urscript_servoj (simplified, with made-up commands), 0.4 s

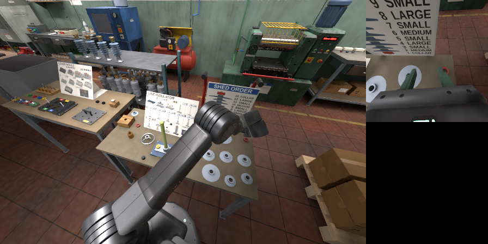R joints 115 68 41 38 45 117, -237 -751 136, 19 -63 -75, -96 -28 0, 54. Torso joints 459. Base. Head -62 45. Camera -135 -76 763, 33 -63 -71, -89 -46 0
servoj([2.0044, 1.1881, 0.7074, 0.6693, 0.7808, 2.0504])
rq_move(129)
set_torso([0.459])
set_base([0.000, 0.000, 0.0000])
set_head([-1.0886, 0.7837])

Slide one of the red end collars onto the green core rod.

servoj([2.0233, 1.3822, 0.4956, 0.6555, 0.6845, 2.1581])
set_base([0.000, 0.000, -0.0002])
